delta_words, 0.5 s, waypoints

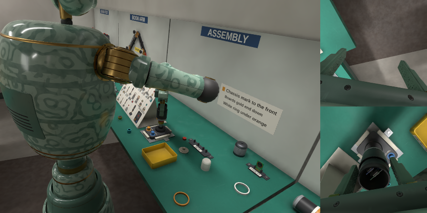R 47 480 941, 0 100 0, -7 0 -100, 66. L -489 443 1256, -1 100 0, -99 -1 10, 110. Base. Camera 623, 3 44 90, 100 -8 0

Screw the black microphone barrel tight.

R right 0 ccw 61 L right 0 B500500500
